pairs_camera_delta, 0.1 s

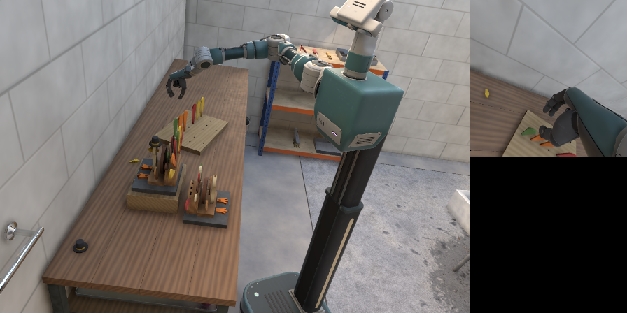R -264 -275 1615, -16 82 55, -92 -33 22, 26, tips 15 26 124, 24 67 126, 6 67 125, -10 40 66, -21 40 59. Base. Camera 960, 13 -83 -54

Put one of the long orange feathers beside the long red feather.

position x=+4 y=+5 z=+56 rotation rx=+0.1 ry=-0.1 rz=+0.2 thumb thumb_x=+0 thumb_y=+0 thumb_z=+0 index index_x=+0 index_y=+0 index_z=+0 middle middle_x=+0 middle_y=+0 middle_z=+0 little little_x=+0 little_y=+0 little_z=+0 | base forward=+0 left=+0 turn_left=+0.0
